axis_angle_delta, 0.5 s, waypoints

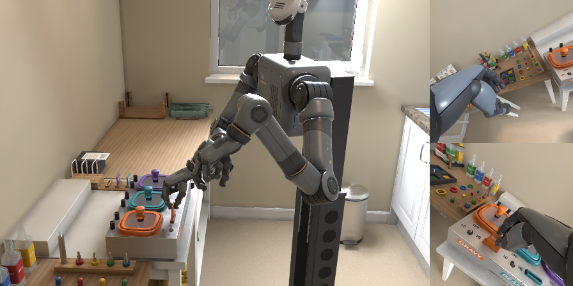R 504 104 1002, 13 9 -99, 98 -19 11, 0, tips 17 40 124, 24 57 124, 6 54 125, -14 43 56. L 455 436 1240, 0 -1 -100, -100 -1 0, 36, tips 17 -20 124, 26 -73 124, 6 -73 124, -13 -40 67. Base. Camera 734 1464 1767, -25 -90 -36, -96 26 1

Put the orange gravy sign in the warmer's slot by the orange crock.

right position: 0.1 0.2 -0.3; rotation: -0.70 0.69 0.18 1.3; gripper: 0.0; thumb: 0.2 2.3 -1.0; index: -0.1 -1.2 -0.5; middle: 0.0 -1.5 -0.8; ring: 0.0 0.0 0.0
left position: 0.0 0.0 0.0; gripper: 3.7; thumb: 0.0 0.0 0.0; index: 0.0 0.0 0.0; middle: 0.0 -0.1 0.0; ring: 0.0 0.0 0.0
base: 0.0 0.0 0.0
